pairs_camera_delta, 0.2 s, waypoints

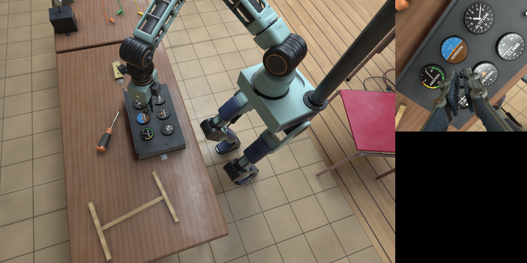R -177 -78 870, -6 45 89, 31 -84 45, 9. Base. Camera 874, 6 -46 -89

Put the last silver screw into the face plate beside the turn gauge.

position x=+27 y=+41 z=-17 rotation rx=+0.3 ry=-3.8 rz=-8.2 grip=-9 | base forward=+0 left=+0 turn_left=+0.0
